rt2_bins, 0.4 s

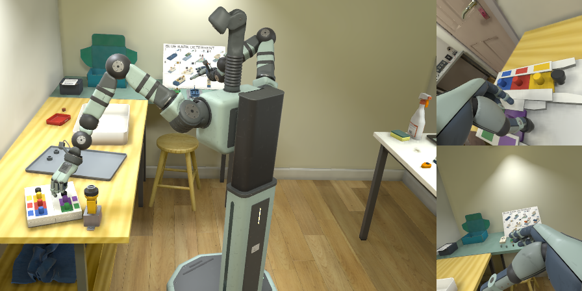R 521 -211 311, 80 42 -42, 54 -82 20, 81, tips 13 -10 103, 18 89 104, 3 90 105, -11 90 102. L 239 637 63, 15 4 -99, 45 -89 3, 17, tips 13 -19 105, 13 -60 105, 6 -36 62, -9 -34 55. Base. Camera -1135 1197 911, 65 -63 -41, -67 -74 7

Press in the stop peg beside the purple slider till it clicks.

0 128 129 128 128 128 128 0 128 128 128 128 128 128 128 128 128 128 128 128 128 130 137 127 126 128 182 127 129 128 128 128 128 128 128 128 128 128 128 128 128 128
